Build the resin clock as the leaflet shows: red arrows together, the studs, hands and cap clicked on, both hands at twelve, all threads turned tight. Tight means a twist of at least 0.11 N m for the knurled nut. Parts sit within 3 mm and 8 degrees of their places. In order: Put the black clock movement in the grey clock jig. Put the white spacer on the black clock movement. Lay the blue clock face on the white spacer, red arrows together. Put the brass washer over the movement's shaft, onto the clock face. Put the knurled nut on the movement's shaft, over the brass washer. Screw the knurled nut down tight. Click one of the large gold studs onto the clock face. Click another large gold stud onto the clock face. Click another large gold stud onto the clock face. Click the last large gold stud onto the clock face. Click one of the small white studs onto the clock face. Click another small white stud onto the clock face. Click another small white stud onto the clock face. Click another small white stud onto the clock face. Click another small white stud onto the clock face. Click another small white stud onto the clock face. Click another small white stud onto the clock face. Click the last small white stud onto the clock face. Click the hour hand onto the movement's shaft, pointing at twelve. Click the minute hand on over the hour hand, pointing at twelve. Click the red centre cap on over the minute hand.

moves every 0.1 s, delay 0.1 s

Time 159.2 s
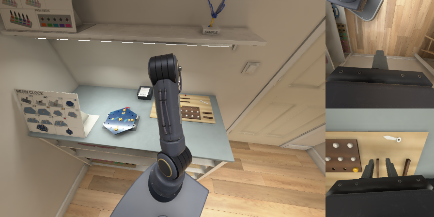C549 R514656392500600499400500504032e500548333 L403612183499600501487500401000e477535200 E446549

R545500521500516500500
R535500516500512499500
R525499511500508499500
R512499505500504500500
hold
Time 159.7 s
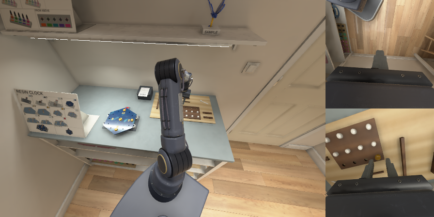C549 R535656402500600499404500528032e504556343 L403612183499600500487500401000e477535200 E446549

R500499499501500500500
hold
hold
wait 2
R499499499
R498499499
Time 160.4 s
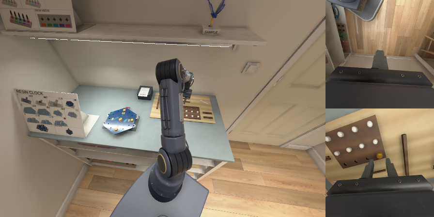C549 R536656403500600500405500530032e505556344 L403612183499600500487500401000e477535200 E446549

hold
hold
hold
R500505499
R500512499
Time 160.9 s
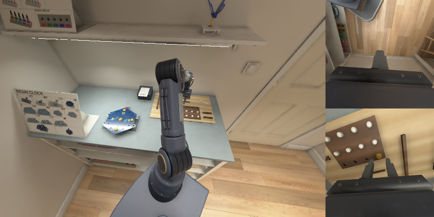C549 R535656403500600500405500530032e505556344 L403612183499600500487500401000e477535200 E446549

R500517499
R501519498
R501517498
R500513499
R500508499
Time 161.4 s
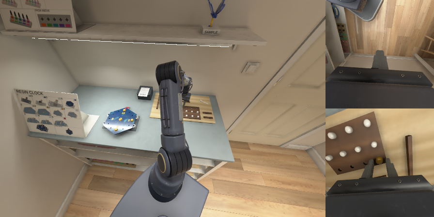C549 R535665403500600500405500530032e505560347 L403612183499600500487500401000e477535200 E446549

hold
R500500499
R500499499500500499468
hold
hold
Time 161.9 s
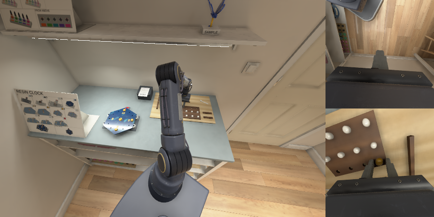C549 R535667403500600500405501530032e505561348 L403612183499600500487500401000e477535200 E446549

hold
hold
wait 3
R500493499
R499486499
R494477498500499500500
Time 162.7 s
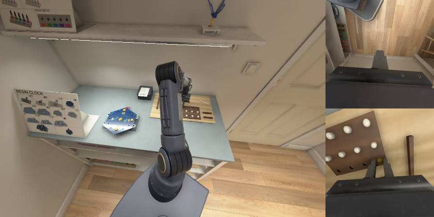C549 R535665403501600500405501530019e504561348 L403612183499600500487500401000e477535200 E446549

R486472495500497500500
R472478492500493500500
R458488489500490500500e485485482
R450496487500488500500e482488483
R447498487500487500500e483490484
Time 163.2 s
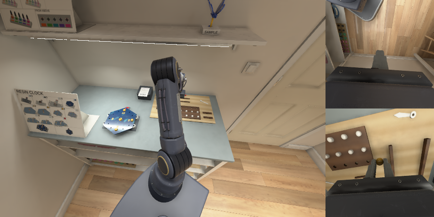C549 R521656399501600500402501519019e501553340 L403612183499600500487500401000e477535200 E446549

R445498486500486501500e484491484
R446498486500486501500e484493486
R446498487500487500500e484495487
R446499487500487500500e483496489
R447499486500487500500
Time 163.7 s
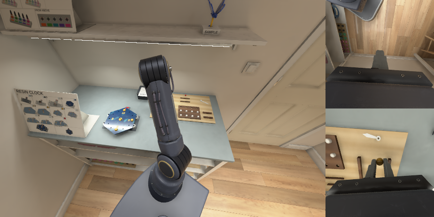C549 R489655392500600500400500491019e490548330 L403612183499600500487500401000e477535200 E446549

R446499486500486500500
R447499487500487500500
R445498486500486501500
R446498486500487501500
R446499487500487501500
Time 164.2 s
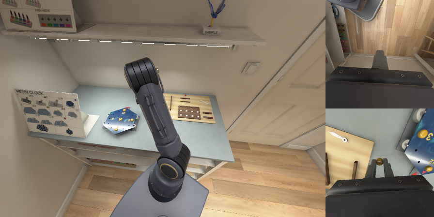C549 R463655385500600501405500468019e482548326 L403612183499600500487500401000e477535200 E446549

R447499487500487500500
R446499486500486500500
R447499486500486500500
R447499487500487501500
R446498487500487501500
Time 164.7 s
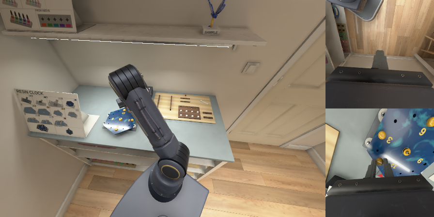C549 R434655378501600500416501446019e470552323 L403612183499600500487500401000e477535200 E446549

R448498487500487500500e474517494
R447499487500486500500e473520494
R448499487500487501500
R456502489500489501500
R468505492500492501500
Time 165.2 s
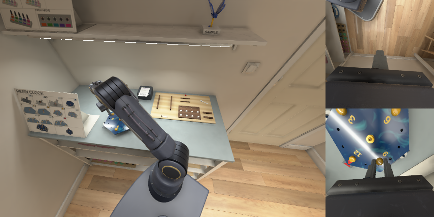C549 R405654371500600500431500427019e457562321 L403612183499600500487500401000e477535200 E446549

R481505495500495500500
R493503498
hold
R501500500
hold
hold
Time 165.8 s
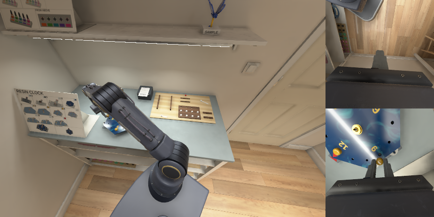C549 R398657370500600500436500423019e452568321 L403612183499600500487500401000e477535200 E446549

hold
hold
R503500500
hold
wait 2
R502501498
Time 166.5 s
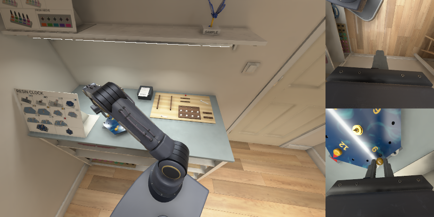C549 R399657370500600500436500423019e452567321 L403612183499600500487500401000e477535200 E446549

R503503496
R504506495
R504509496501500500500
R503510497
R502508498
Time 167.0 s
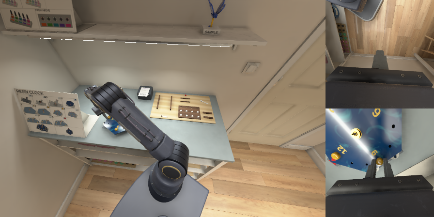C549 R400660368500600502436501423019e452567320 L403612183499600500487500401000e477535200 E446549

R501508499
R501508499
hold
hold
R502504500
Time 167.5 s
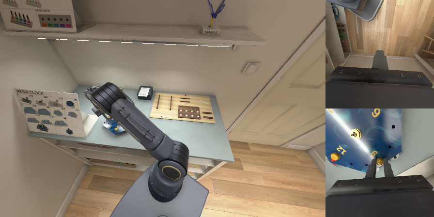C548 R400660369500600502436501423019e451567320 L403612183499600501487500401000e477535200 E446549

R501500500
R500495501
R499490502
R498489502
R498493501
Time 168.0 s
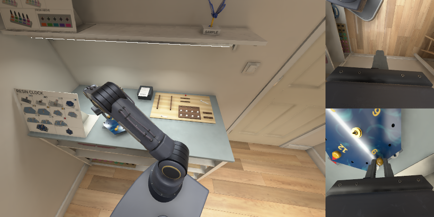C549 R399658369500600501436501423019e452567320 L403612183499600500487500401000e477535200 E446549

R499497501
hold
hold
hold
R502502498
R504504497
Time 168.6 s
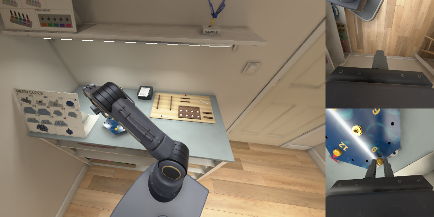C549 R399657369500600501436501423019e452567320 L403612183499600500487500401000e477535200 E446549

R504507496499500501500
R503509497
R502510498
R501509499
R501508500
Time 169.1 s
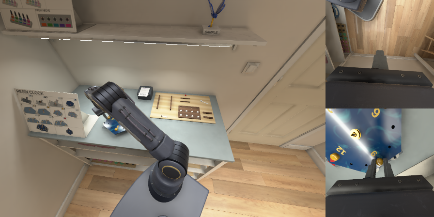C549 R400660368499600500436500423019e452567321 L403612183499600501487500401000e477535200 E446549

hold
hold
hold
R501504500
R501500500
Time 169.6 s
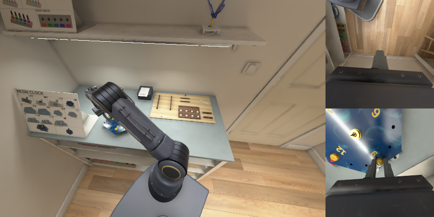C548 R400660368500600501436500423019e452567321 L403612183499600501487500401000e477535200 E446549

R499495501
R498490502
R498489502
R499493502
R499497501
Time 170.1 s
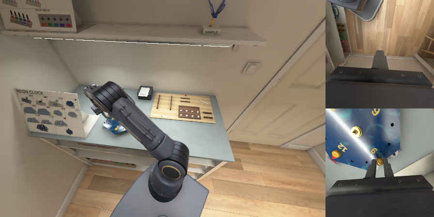C549 R399657369500600500436500423019e452567321 L403612183499600500487500401000e477535200 E446549

hold
hold
hold
R503501498499500497500
R505503496497500495500
R505507496497500496500
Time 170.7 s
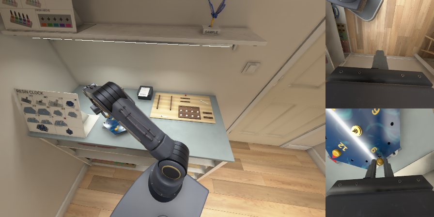C549 R399657369501600500436500423019e452568321 L403612183499600500487500401000e477535200 E446549

R503510497498500497500
R502509498
R501506499
R501503499
hold
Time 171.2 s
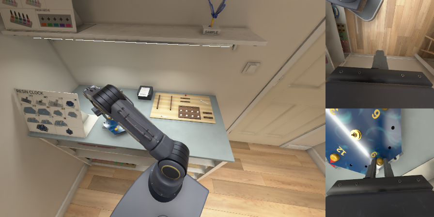C549 R400661368506600497436501423019e450571322 L403612183499600500487500401000e477535200 E446549

R501500499499500500500
hold
hold
R501502499
R501504499
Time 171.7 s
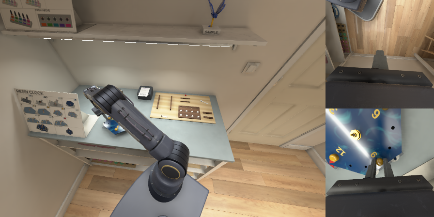C549 R400662368506600496436501423019e450571322 L403612183499600500487500401000e477535200 E446549

R501506499
R501508499
hold
R501505499
R501501499
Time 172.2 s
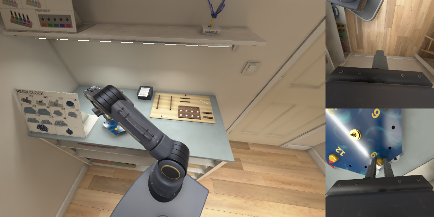C549 R400662368506600496436501423019e449572323 L403612183499600501487500401000e477535200 E446549

R501496499
R501494499
R501493499
hold
R501497500
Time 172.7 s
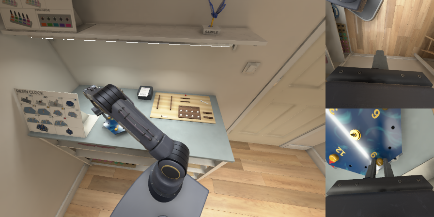C549 R400661367506600496436500423019e450571322 L403612183499600500487500401000e477535200 E446549

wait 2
R501499500
R501500500
R501502500
R501502499501500500513
hold
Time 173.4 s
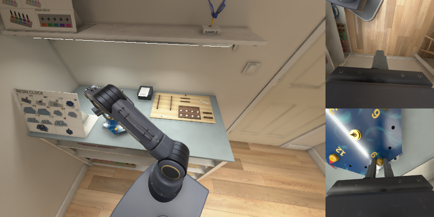C549 R400662368506600496436500423019e450571323 L403612183499600500487500401000e477535200 E446549

hold
hold
R501498500
R501493500
R502486500
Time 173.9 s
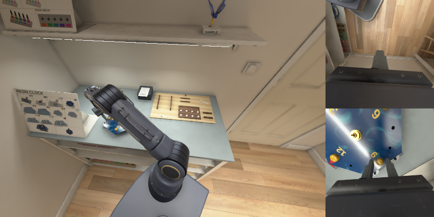C549 R400661368506600496436501423032e450571322 L403612183499600500487500401000e477535200 E446549

R506478500500501500500
R514474501500503500495e510484494
R529480502500507500500e516477494
R543490504500510500500e522474496
R552497506500512500500
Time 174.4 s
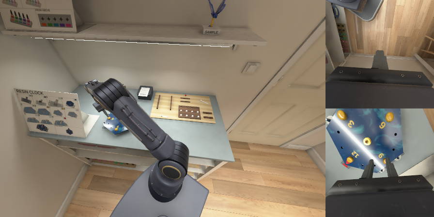C549 R409651369506600496431501428028e455563320 L403612183499600500487500401000e477535200 E446549

R555500506500513500500
R556500506501513500500
R557501506501513500500
R556501505501513500500
R555501506501513500500
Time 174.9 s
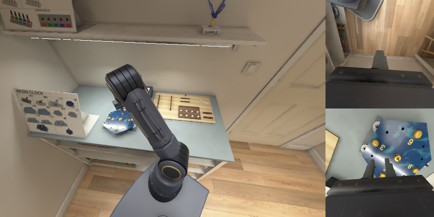C549 R441652373504600496414501449027e473549320 L403612183499600500487500401000e477535200 E446549

R555500506500513500500
R557501506500513500500
R556501505501512500500
R556501506501513500500
R555500506501513500500e522494502
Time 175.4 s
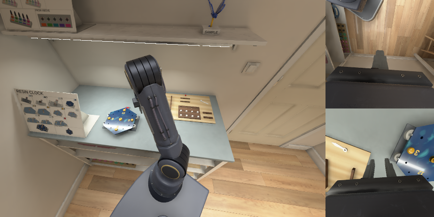C549 R470653376502600497404501470027e487543322 L403612183499600500487500401000e477535200 E446549

R555500506500513500500e520496502
R556501506500513500500e521497504
R556501506501513500500e520498505
R555501505501513500500
R555501505501513500500
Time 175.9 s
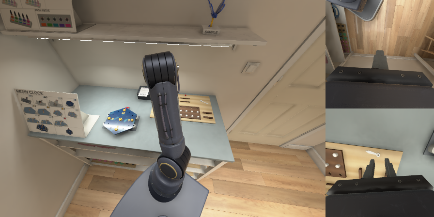C549 R497653380501600497400500492027e496542323 L403612183499600500487500401000e477535200 E446549

R556501506501513500500
R556501506501513499500
R556501506501513499500
R556501506501513500500
R556500506501513500500
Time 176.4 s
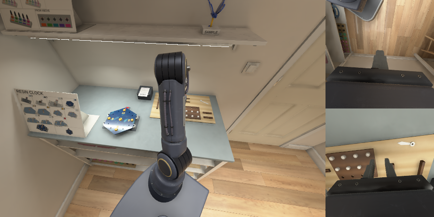C549 R526654383500600498401500516027e505544328 L403612183499600500487500401000e477535200 E446549

R556501506501513500500
R554501506501513499500
R553501505500513499500
R550500505501512500500
R544500504501510500500
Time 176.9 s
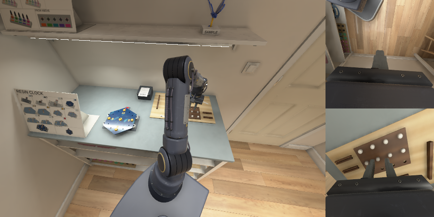C549 R556655387500600499408500540027e512551338 L403612183499600501487500401000e477535200 E446549

R531500502501507499500
R516500501501504499500
hold
R501499499500500500500
R500499499
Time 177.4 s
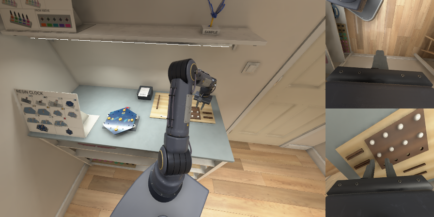C549 R567655388500600500412500548027e517556344 L403612183499600500487500401000e477535200 E446549

hold
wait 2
R499499499
R498499499
hold
hold
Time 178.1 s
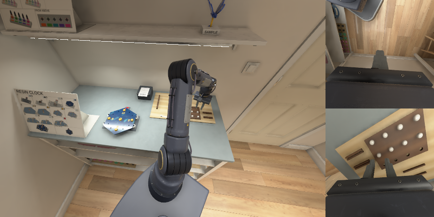C549 R567655388500600500412500548027e517556343 L403612183499600500487500401000e477535200 E446549

hold
R500506499
R500513498e498508507
R500518498
R499519498
R499517498
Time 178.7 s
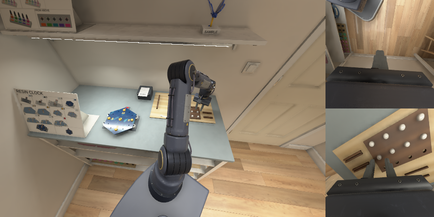C549 R567660388500600500412500548027e517558346 L403612183499600500487500401000e477535200 E446549

R500514498500501500500
R500508499
R499503500
hold
R500499499
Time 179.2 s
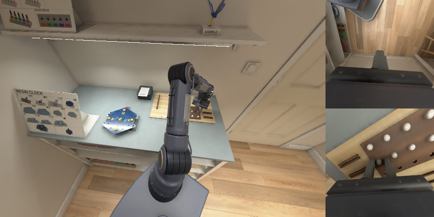C549 R567667388500600500412500548027e517561349 L403611183499600500487500401000e477535200 E446549

R500499499500500500473
hold
hold
hold
hold
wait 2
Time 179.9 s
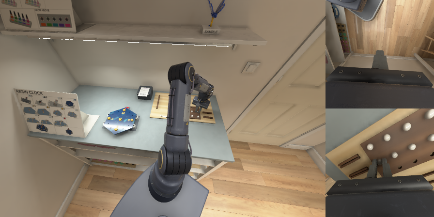C549 R567667388500600500413500548013e518562349 L403612183499600500487500401000e477535200 E446549

hold
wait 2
R499493499
R498485499
R493477499500498500500
R486473498500496500500
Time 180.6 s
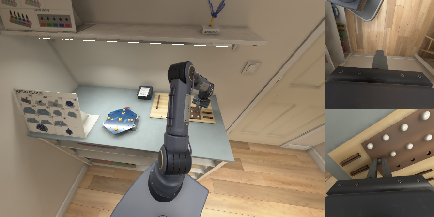C549 R566663388500600500412500548013e517560347 L403611183499600500487500401000e477535200 E446549

R471479498500492500500
R458489498500489500500
R449495498500487500500
R446497498500486500500
R445499498500486500500e482488485
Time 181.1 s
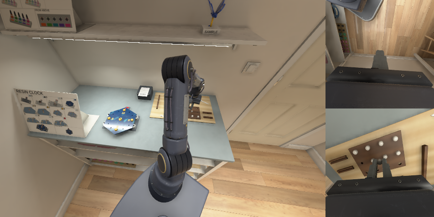C549 R546656387500600500405500531013e511550337 L403612183499600500487500401000e477535200 E446549

R445499498500486500500
R444499498500486500500
R445499498500486500500
R445499497500486501500
R445498497500486501500
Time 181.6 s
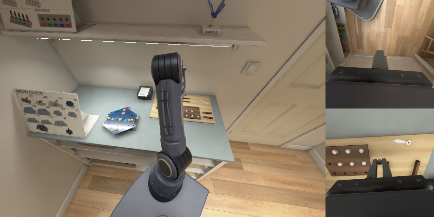C549 R513655386500600500400500502013e501544329 L403612183499600500487500401000e477535200 E446549

R445499498500486500500
R444499498500485500500
R444499498500485500500
R446499498500486500500
R444499498500486501500e474506497
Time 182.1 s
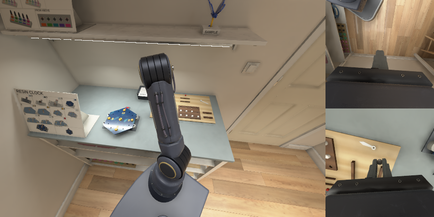C549 R483655385501600500403501475013e491545327 L403612183499600500487500401000e477535200 E446549

R445498498500486501500e474507498
R445498498500486500500
R444499498500486500500
R445499498500486501500
R445499498500485501500
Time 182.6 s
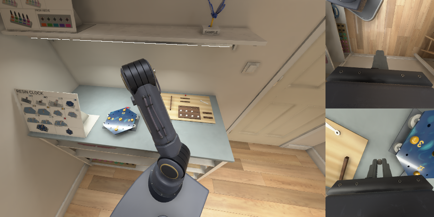C549 R453655384501600500413501451013e477550326 L403612183499600500487500401000e477535200 E446549

R450500498500487500500
R455502498500488500500
R468504498500491501500
R483506499
R493504500501499501500
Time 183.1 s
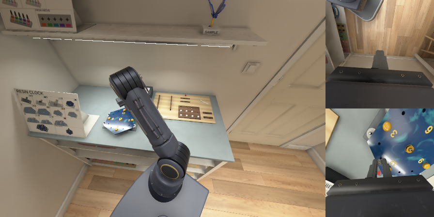C549 R433657384500600500423500436013e468557327 L403612183499600500487500401000e477535200 E446549

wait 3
R501499499
hold
R502499499
hold
hold
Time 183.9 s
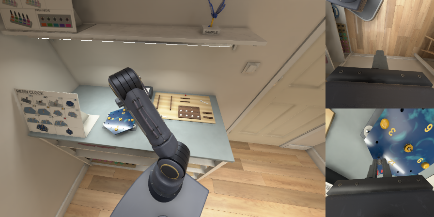C549 R433657384500600501423500436013e467557327 L403612183499600500487500401000e477535200 E446549

hold
R503501499499499500500
R504504499
R503508499
R502511499
R501509499
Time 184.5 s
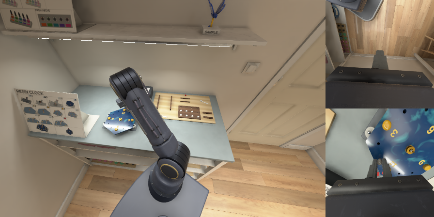C549 R434659384500600500424500435013e467557328 L403612183499600500487500401000e477535200 E446549

R501506500
hold
hold
R501501499
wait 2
R501503499
R501505499
R501507499
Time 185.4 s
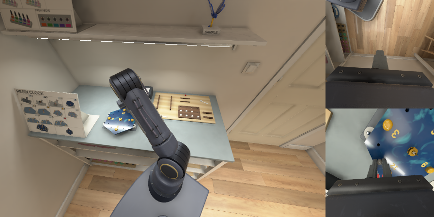C549 R434662384500600500424500435013e467559329 L403612183499600500487500401000e477535200 E446549

R501509499
hold
R502505499
R502500499
R502495499
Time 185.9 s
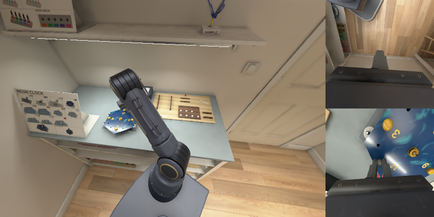C549 R434663384500600500424500435013e467559329 L403612183499600501487500401000e477535200 E446549

R501494499
R501493500
R501495500
hold
hold
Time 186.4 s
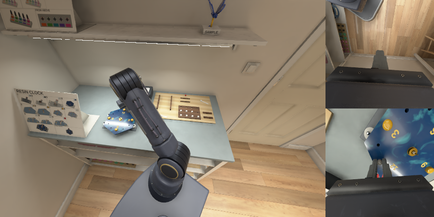C549 R434661383500600500424500435013e467558328 L403612183499600500487500401000e477535200 E446549

R501499500
hold
R501500500
R501501500500501500513
hold
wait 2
